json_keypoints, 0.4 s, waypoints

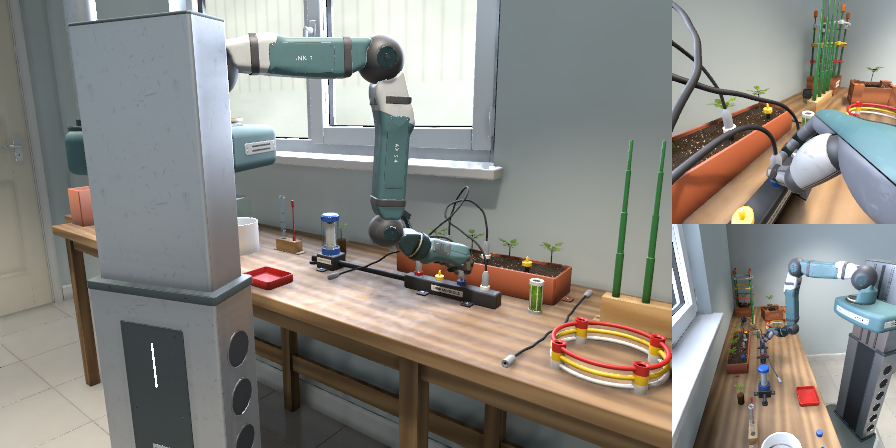R 403 -431 73, 68 -15 -72, -8 -99 13, 1, tips 18 36 124, 16 59 125, 6 45 62. Base. Camera -791 -602 459, 90 37 -22, 37 -93 -2
{"arm": {"points": [321.7, -413.3, 158.7, 404.0, -420.9, 71.1, 402.4, -441.4, 73.9], "thumb": [17.6, 36.3, 123.5], "index": [15.8, 58.7, 124.6], "middle": [6.5, 45.4, 62.4]}, "base": [0.0, 0.0, 0.000]}

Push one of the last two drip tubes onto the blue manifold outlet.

{"arm": {"points": [320.9, -413.3, 157.8, 404.0, -421.2, 71.0, 402.4, -441.2, 73.6], "thumb": [16.6, 44.3, 121.6], "index": [16.8, 50.7, 122.6], "middle": [6.4, 45.5, 62.4]}, "base": [-0.1, 0.0, 0.000]}
